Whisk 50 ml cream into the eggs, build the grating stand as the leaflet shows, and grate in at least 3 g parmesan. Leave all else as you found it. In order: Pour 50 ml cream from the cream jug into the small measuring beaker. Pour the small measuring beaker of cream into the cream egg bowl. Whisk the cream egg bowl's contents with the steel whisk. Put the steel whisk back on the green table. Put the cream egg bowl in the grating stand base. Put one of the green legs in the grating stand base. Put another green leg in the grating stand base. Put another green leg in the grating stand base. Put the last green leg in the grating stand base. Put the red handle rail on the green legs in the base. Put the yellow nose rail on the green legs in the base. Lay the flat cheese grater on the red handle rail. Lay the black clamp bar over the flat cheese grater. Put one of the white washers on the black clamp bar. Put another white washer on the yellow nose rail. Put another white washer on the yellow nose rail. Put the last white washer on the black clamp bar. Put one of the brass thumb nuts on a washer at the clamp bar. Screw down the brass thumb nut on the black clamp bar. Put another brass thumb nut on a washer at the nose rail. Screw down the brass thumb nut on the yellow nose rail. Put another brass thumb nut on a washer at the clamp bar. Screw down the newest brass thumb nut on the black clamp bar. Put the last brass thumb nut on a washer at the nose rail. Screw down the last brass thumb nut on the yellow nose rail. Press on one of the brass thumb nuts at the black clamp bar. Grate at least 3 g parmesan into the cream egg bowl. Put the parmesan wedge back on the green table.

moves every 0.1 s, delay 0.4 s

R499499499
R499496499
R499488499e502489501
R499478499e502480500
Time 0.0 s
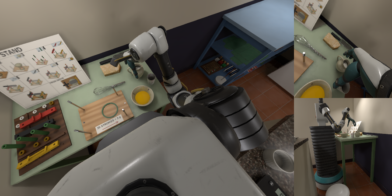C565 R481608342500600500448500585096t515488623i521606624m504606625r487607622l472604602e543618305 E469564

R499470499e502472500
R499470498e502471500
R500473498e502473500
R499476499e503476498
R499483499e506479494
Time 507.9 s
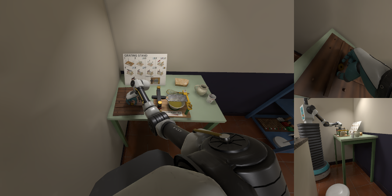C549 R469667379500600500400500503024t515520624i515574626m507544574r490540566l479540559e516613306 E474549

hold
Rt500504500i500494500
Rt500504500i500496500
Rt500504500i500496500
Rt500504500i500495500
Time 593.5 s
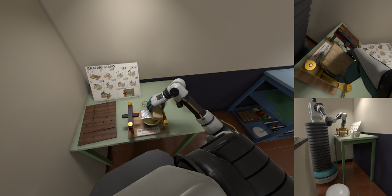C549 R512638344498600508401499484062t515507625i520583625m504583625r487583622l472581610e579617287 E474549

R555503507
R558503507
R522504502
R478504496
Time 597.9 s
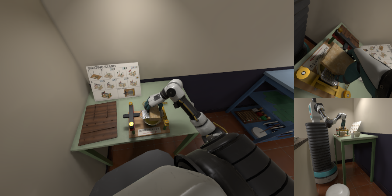C549 R515638344498600508401500484061t518508625i520585625m504584625r487582621l472581610e581617287 E474549

R500503500t502543490i500478497m500489498
R541503506
R562503508
R543503504
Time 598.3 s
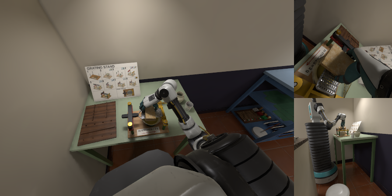C549 R500638342498600508401499484062t516507625i521583625m504583625r487582621l472581610e557628285 E474549

R499504499
R458503494
R437503491
R457502494
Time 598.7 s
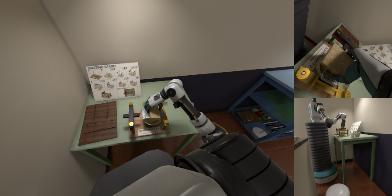C549 R516638344498600508401500484061t517508624i521585625m504584625r487583621l472581610e587612288 E474549

R499502499
R541503505
R562503508
R543503505
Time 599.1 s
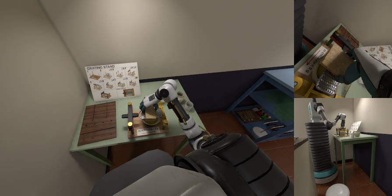C549 R502638342498600508401499484062t517507624i521584625m504583625r487582621l472581610e565625286 E474549

R500504499
R458504493
R437503490
R456502494
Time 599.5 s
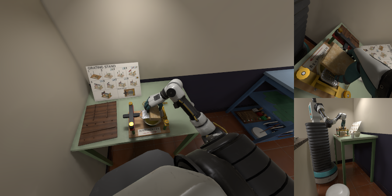C549 R515638344498600508401499484062t517508624i521584625m504584625r487583621l472581610e581617287 E474549

R500502500
R542503506
R563503508
R543503505
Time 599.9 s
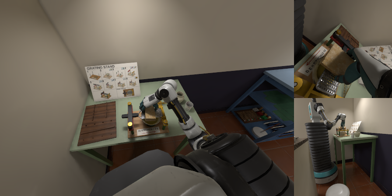C549 R501638342498600508401499484062t517507624i521584625m504583625r487582621l472581610e564625286 E474549

R499503499
R458504493
R437503490t503543491
R457502494
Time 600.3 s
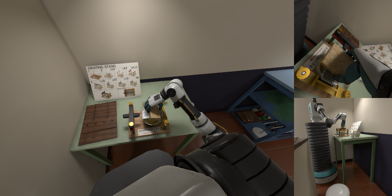C549 R516638344498600508401499484062t517507624i521584625m504584625r487582621l472581610e587612288 E474549

R499502500
R541503506
R562503508
R542503504
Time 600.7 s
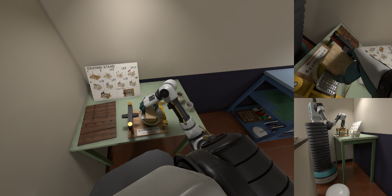C549 R502638342498600508401499484062t517507624i521584625m504583625r487582621l472581610e565625286 E474549

R499504499t500541491i499475497
R458504493
R438503491
R456502494
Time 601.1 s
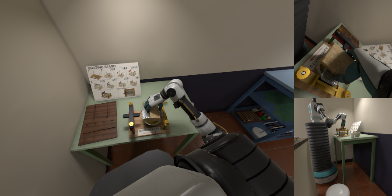C549 R515638344498600508401500484061t519508624i521585625m504584625r487582621l472581610e581617287 E474549

R499503500
R541503506
R562503508
R542503504
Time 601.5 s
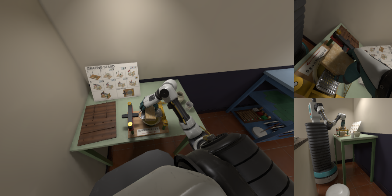C549 R501638342498600508401499484061t518507625i520584625m504583625r487581621l472581610e558628285 E474549

R500504498t499542490
R458504493
R437503491
R456502494i501478496r501495500
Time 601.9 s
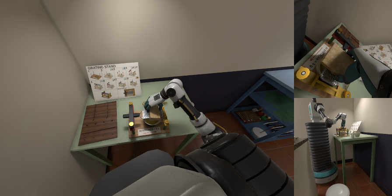C549 R516638344498600508401500484061t518508625i520584626m504583625r487582621l472581610e586612288 E474549

R499502500
R541503506
R562503508
R543503504
